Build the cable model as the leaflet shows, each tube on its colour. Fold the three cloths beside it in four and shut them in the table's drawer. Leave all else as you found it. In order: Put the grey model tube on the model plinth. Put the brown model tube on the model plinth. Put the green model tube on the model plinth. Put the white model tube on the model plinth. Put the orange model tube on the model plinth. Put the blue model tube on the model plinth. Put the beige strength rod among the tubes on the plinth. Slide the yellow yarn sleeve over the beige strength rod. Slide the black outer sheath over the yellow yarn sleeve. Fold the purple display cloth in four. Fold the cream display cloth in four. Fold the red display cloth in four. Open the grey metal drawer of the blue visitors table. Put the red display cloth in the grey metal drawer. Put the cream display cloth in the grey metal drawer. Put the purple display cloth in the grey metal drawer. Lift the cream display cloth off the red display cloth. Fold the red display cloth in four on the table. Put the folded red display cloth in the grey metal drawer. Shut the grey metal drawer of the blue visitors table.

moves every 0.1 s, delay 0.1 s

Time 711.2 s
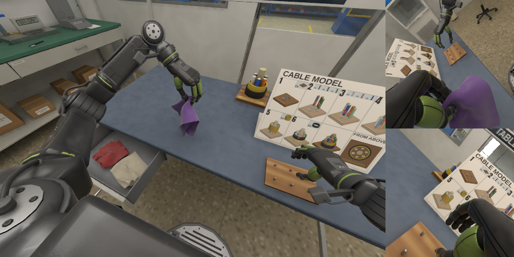C548 R585604303503594534510466594043t515518624i521576625m504576625r488576622l472578609e630559204 L497577354507600497410507544000t516455622i520441625m504440624r487444622l473442609e422566329 E522548

L499498499
hold
hold
hold
hold
hold
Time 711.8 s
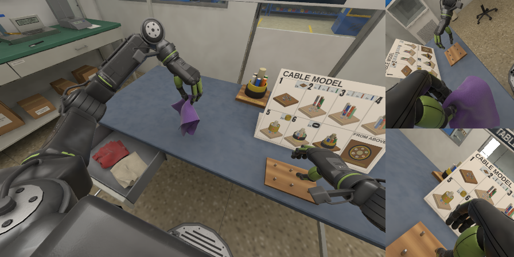C548 R585604303503594534510466594043t515518624i521576625m504576625r488576622l472578609e630559204 L497576354507600497410507544000t516455622i520441625m504440624r487444622l473442609e422566329 E522548

hold
hold
hold
hold
hold
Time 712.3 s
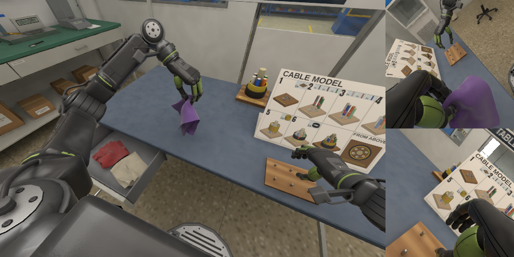C548 R585604303503594534510466594043t515518624i521576625m504576625r488576622l472578609e630559204 L497576354507600497410507544000t516455622i520441625m504440624r487444622l473442609e422566329 E522548

L498499497
L496499494499500499500
L494498490
L492498488499500498500
L491499485499500498500
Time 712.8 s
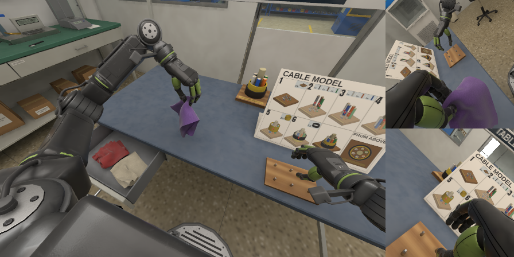C548 R585604303503594534510466594043t515518624i521576625m504576625r488576622l472578609e629559204 L495576350508600496411509544000t516455622i520441625m504440624r487444622l473442609e418567327 E522548

L489499483499500497500
L487498479498500497500
L485497477498501497500
L485498476498501497500e474499484
L485499476498500496500e473498482
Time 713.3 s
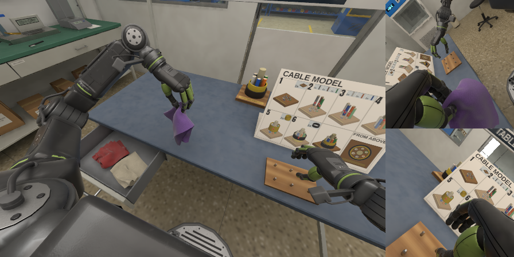C548 R585604303503594534510466594043t515518624i521576625m504576625r488576622l472578609e630559204 L488576339514599493412515544000t516455622i520441625m504440624r487444622l473442609e407568321 E522548

L485500476498500496500
L485503476498501496500
L485505477497501496500
L485507477497500495500
L486510478497500494500
